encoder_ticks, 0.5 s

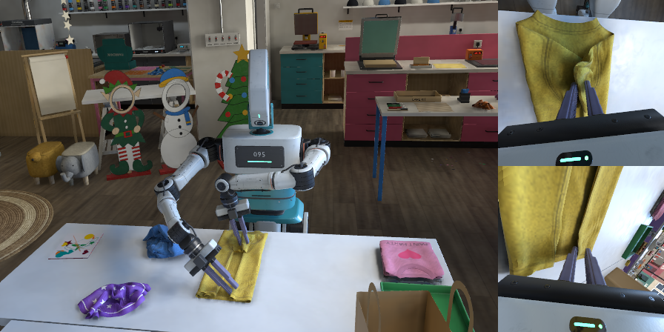R joints 72 23 -76 54 -68 58 12, 640 -33 791, 15 71 -69, -14 71 69, 18. L joints 91 -6 -97 92 -87 96 106, 333 -48 793, 0 24 -97, -13 96 24, 18. Torso joints 256. Base. Camera 1919 276 1725, -92 -17 -35, -16 99 -4
2871,2310,1188,2661,1275,2713,2187,18,3082,1976,942,3094,1056,3145,3251,18,256,0,0,2048

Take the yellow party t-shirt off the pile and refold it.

2881,2330,1193,2673,1280,2729,2188,18,3097,1963,959,3079,1072,3161,3248,18,256,0,0,2048
